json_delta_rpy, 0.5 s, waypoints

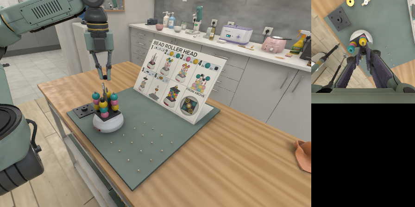R 576 99 223, 0 0 -100, 78 -63 0, 13. Base. Camera 241 -349 470, 69 44 -57, 57 -82 6

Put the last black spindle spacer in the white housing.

{"arm": {"position": {"x": 0.2, "y": 0.9, "z": -47.0}, "rotation": {"roll": -0.1, "pitch": 0.0, "yaw": 0.0}, "grip": 0.06}, "base": {"forward": -0.1, "left": 0.4, "turn_left": 0.0}}
